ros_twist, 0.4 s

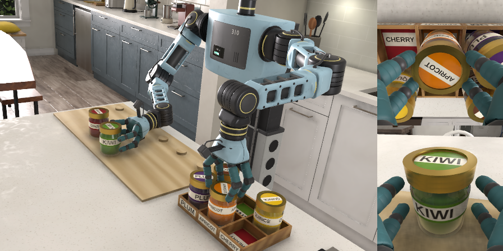R 579 14 52, 97 17 -16, 17 -98 0, 79, tips 19 -48 131, 19 48 131, -19 48 131, -19 -48 131. L 521 477 108, 0 0 -100, 0 -100 0, 52, tips 19 35 131, 19 -34 131, -19 -33 131, -19 34 131. Base. Camera 1081 1021 576, -58 -72 -38, -80 59 9

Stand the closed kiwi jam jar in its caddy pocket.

right_twist: {linear: {x: 0.001, y: 0.000, z: 0.000}, angular: {x: 0.00, y: 0.00, z: 0.00}}
right_gripper: {position: 0.079}
right_thumb: {thumb_x: 0.000, thumb_y: 0.000, thumb_z: 0.000}
right_index: {index_x: 0.000, index_y: 0.000, index_z: 0.000}
right_middle: {middle_x: 0.000, middle_y: 0.000, middle_z: 0.000}
right_ring: {ring_x: 0.000, ring_y: 0.000, ring_z: 0.000}
left_twist: {linear: {x: 0.000, y: -0.001, z: -0.015}, angular: {x: 0.00, y: 0.00, z: 0.00}}
left_gripper: {position: 0.037}
left_thumb: {thumb_x: 0.000, thumb_y: 0.000, thumb_z: 0.000}
left_index: {index_x: 0.000, index_y: 0.000, index_z: 0.000}
left_middle: {middle_x: 0.000, middle_y: 0.000, middle_z: 0.000}
left_ring: {ring_x: 0.000, ring_y: 0.000, ring_z: 0.000}
cmd_vel: {linear: {x: 0.000, y: 0.000}, angular: {z: 0.000}}
